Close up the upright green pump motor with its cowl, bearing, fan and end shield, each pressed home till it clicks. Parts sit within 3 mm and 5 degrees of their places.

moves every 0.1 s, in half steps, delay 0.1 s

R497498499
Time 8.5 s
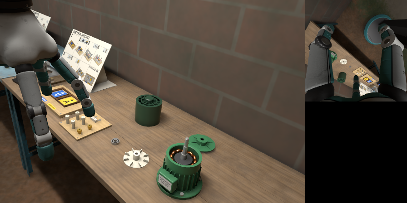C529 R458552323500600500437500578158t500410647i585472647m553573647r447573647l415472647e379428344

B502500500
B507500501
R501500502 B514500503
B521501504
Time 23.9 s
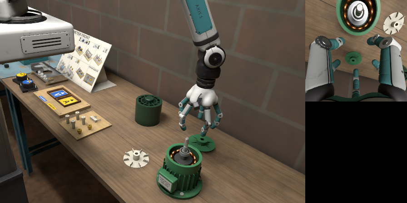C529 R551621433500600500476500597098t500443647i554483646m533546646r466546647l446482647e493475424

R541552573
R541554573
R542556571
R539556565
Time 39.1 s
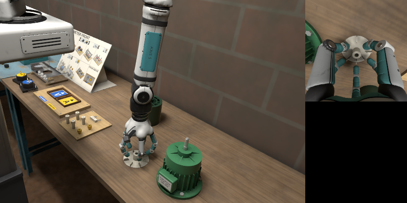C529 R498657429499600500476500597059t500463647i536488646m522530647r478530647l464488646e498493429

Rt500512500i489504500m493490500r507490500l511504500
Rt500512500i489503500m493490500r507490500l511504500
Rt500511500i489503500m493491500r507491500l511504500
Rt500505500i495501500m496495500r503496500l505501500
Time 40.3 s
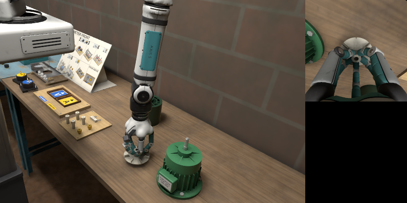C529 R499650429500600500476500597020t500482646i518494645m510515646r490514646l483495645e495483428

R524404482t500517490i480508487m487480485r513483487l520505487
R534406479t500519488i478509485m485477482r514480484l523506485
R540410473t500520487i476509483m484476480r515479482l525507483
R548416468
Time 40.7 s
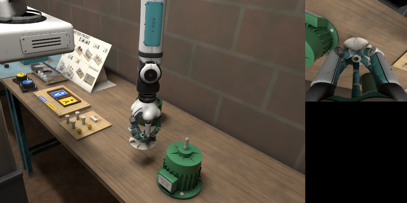C529 R505629425500600500476500597019t500482646i517494645m510515646r490514645l484495645e487464422

R555422463t500521487i475509483m484475480r516478482
R560428460t500522486i474510481m483474478r517477481l527507481
R563434458t500523485i473510480m483473477r517476480l528507480
R570444454t500520487i476509483m485475480r515479482l525506483
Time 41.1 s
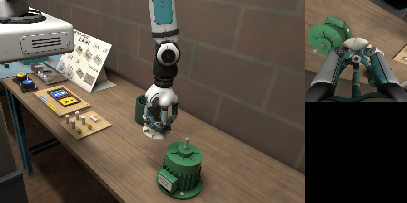C529 R518612417500600500476500597019t500482646i517494645m510515646r490514645l484495645e480454415

R574458452t500516491i482508489m488480486r512484488l519504489
R568476455
R557492462i481508488l519504488
R536504475t500517490
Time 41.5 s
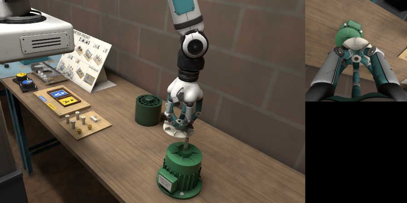C529 R534605407500600500476500597019t500482646i518494645m510515646r490514645l484495645e481455409

R517510489
R505506497i482508489m489480487r511484489l519503489
hold
R497498499
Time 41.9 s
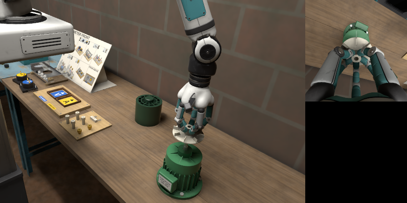C529 R538606404499600500476500597019t500482646i518494645m510515646r490514645l484495645e483458408

Rt500516491r511485489l518503489
R496500500
R496508500i483507490m489480487l518503490
R496518500
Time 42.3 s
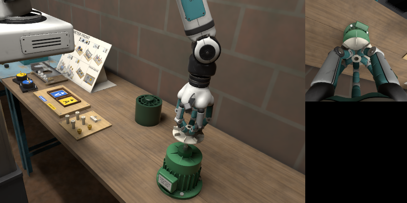C529 R538607404500600500476500597019t500482646i518494645m511515646r490514645l484495645e484458408

R497524499
R497526499m490481487r510485490l517503490
R498526501t500515491r510486490
R497528499l517502490
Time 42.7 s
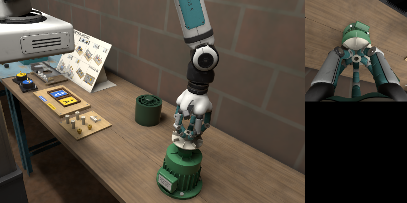C529 R538613405500600500476500597019t500482646i518494645m511515646r490514646l484495645e487463408

R497526499
R497524499
R497520499
R494520499t500516491i482508489m489480487r511485490l518503490
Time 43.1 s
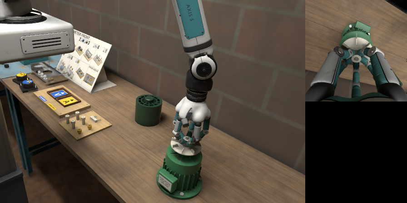C529 R538618404500600500476500597019t500482646i518494645m511515646r490514645l484495645e489466408

R496524500t500520488i478509485m486476482r513481486l522504486
R497524499t500522486i473509480m481474478r517476479l527509480
R496514498t500524484i470510477m479472474r519473475l530510476
R494502499t500525484i469511477m479471474r520473475l531510476
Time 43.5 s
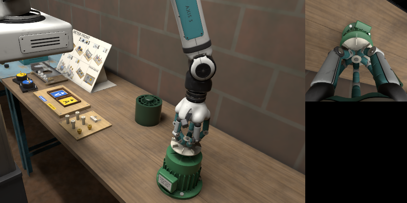C529 R538619404500600500476500597019t500483645i517494644m510515646r490514645l484496645e489467408

R496496500t500526483i468511475m479470472r521472473l532509474
R497492499t500526482m479469471
R496490498
hold
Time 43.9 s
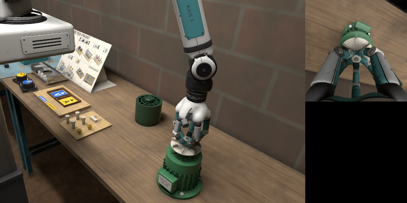C529 R538618404500600500476500597019t500483645i517494645m510515646r490514645l484496645e489466408

Rt500525483m479470472r520472473
hold
R497492499t500520488i475509483m484476481r516478481l526507482
R497496499t500507496i491503495m494491495r506492495l509503495
R497500499t500499500i499500500m500500501r500500501l500500501
Ri501500500m500501500r500501500l499500500
R497496499m500500499r500500499
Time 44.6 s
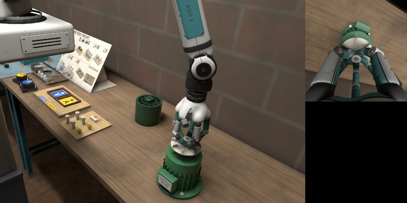C529 R538618404500600500476500597022t500481646i518493645m510516647r489515646l482495646e489466408

R497488499t500500499m500500499r500500499l500500499
R496474500t500497499i502499499m501501499r499501499l498499499
R494462509t500492500i507498500m505506500r496506500l493497500
R491462520t500488501i512496501m508509500r493510501l489495501
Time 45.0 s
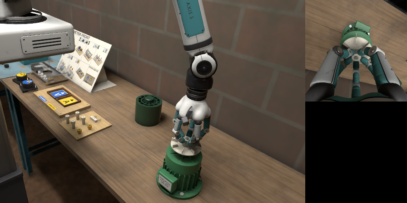C529 R537615405500600500476500597025t500479645i519493645m511517646r488516645l481495645e486462408

R482474547t500487501i514496501m509510500r492511501l487495501
R476484574t500488501i514496501m508510500r492511501l487495501
R471494589t500489501i513496501m507510501r492510501l488496501
R468500596t500489500i512496501m507510501r492510500l488496501
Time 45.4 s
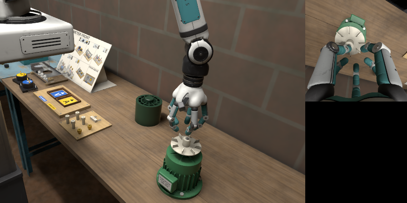C529 R534610417500600500476500597054t500464647i534489646m520528646r480528647l467489646e484458417

R469504597t500489500i512496500m507510500r493510500l488496500
R469504597t500488500i512496500m508510500r493510500l488496500
R468506596t500490500i511497500m507509500r494509500l489496500
R468506596t500493500i506498500
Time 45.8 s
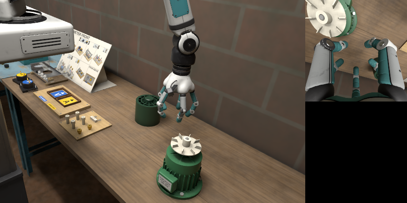C529 R527611439500600499476501597082t500450647i548484647m529540647r471539647l453485647e481458431

R468508596l496499500
R469508597
R469508597r499501500
R468508596
